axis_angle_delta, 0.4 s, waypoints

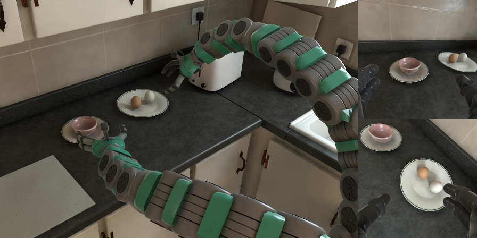R 783 -576 167, 67 11 -74, 42 -87 26, 82, tips 0 -50 146, 12 48 147, -12 48 147. L 844 -230 135, 70 -68 -23, -69 -72 4, 120, tips 0 69 146, 12 -68 146, -12 -68 146. Camera 280 511 837, 31 -76 -57, -91 -41 5

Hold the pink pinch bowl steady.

right position: 8.3 -0.7 -6.4; rotation: -0.77 0.61 0.15 8.1; gripper: 8.2; thumb: 0.0 0.1 0.0; index: 0.0 0.0 0.0; middle: 0.0 0.0 0.0
left position: 7.9 -6.5 -5.5; rotation: -0.03 -0.31 0.95 11.9; index: 0.0 0.0 0.0; middle: 0.0 0.0 0.0
